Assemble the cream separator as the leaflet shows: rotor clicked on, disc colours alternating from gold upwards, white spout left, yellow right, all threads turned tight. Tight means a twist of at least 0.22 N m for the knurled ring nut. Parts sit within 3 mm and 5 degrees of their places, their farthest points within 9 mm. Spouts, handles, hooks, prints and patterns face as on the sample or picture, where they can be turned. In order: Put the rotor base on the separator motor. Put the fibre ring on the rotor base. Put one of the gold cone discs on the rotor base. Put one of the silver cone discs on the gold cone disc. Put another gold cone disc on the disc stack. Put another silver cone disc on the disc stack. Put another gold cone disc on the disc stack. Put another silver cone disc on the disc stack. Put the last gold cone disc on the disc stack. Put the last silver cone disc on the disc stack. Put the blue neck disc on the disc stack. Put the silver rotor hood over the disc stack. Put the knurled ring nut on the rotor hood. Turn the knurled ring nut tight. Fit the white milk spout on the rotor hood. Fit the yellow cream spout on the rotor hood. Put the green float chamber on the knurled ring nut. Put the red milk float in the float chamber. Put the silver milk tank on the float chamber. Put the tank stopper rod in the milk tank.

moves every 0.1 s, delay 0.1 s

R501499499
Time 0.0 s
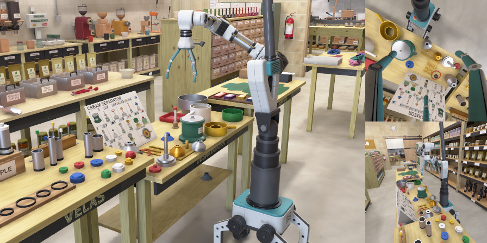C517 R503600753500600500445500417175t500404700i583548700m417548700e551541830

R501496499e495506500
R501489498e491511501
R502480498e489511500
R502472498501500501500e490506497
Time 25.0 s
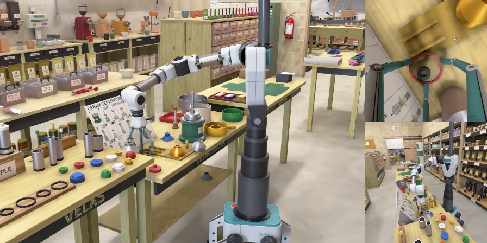C517 R445694732504600507503507400084t500452699i543525699m458524699e496592791

Rt500507500i490495500m510494500
Rt500509500i489494499m511494499
Rt500510500i488493499m513493499
Rt500511499i486492499m515492498
R501501500t500512499i484491498m516491498
R501495499t500513499i483490498m518490498
R501485499
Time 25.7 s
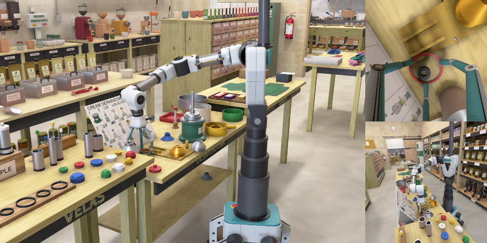C517 R445694732505600507503507400083t500452699i542524699m458524699e496592791

R502467500
R505450502
R511441509499500500500
R519440516
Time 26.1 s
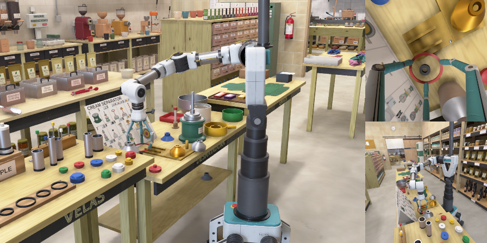C517 R446683732504600507503507400083t500453699i542524699m459524700e496587794

R526443524499500500500
R530445527
R533447529499500500500
R533448529499500500500e519469545
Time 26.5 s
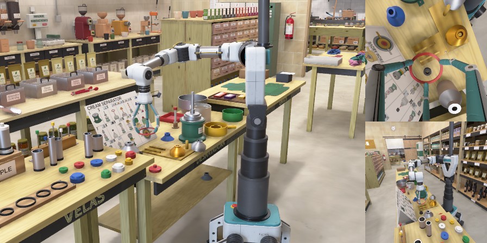C517 R454663740503600506503506400083t500453699i542524699m459524700e498575808

R533448529
R534449530499500500500
R535451530
R536452532
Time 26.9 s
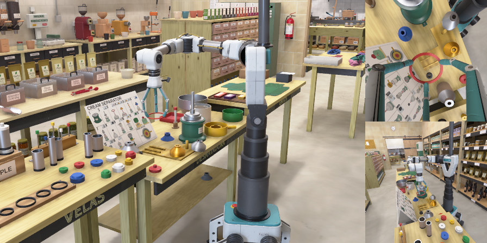C517 R467644753502600504503504400083t500453699i542524699m459524700e508563828

R537454533499500500500
R540458535
R542463538
R544468540500500500500
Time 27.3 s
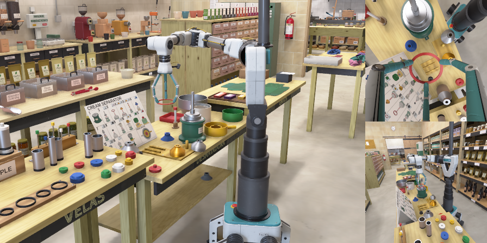C517 R478630763501600503503503400083t500453699i542524699m459524700e516558838

R546476542500500500500
R548483542499500500500
R549490544
R549495544499500500500
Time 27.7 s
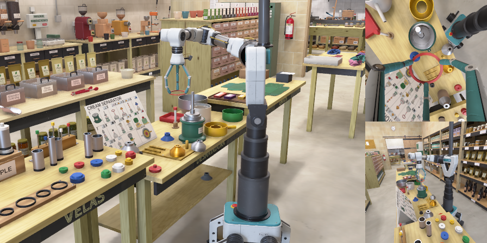C517 R494622779500600502503502400083t500453699i542524699m459524700e532556853

R547498542e566510536
R543501537e562510529
R531505526500500500500
R518508514
